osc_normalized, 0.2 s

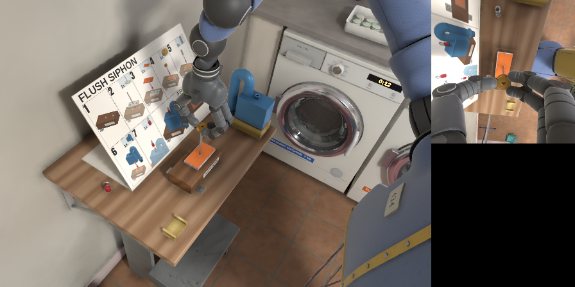R 586 -215 157, -1 0 -100, -98 18 1, 16, tips 0 -22 159, 15 17 160, -15 16 160. Camera 407 398 828, 14 -64 -75, -95 -31 8

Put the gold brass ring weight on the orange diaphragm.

[-0.001, -0.004, -0.061, 0.000, 0.000, 0.000, 0.98, 0.000, 0.000, 0.000, 0.000, 0.000, 0.000, 0.000, 0.000, 0.000]
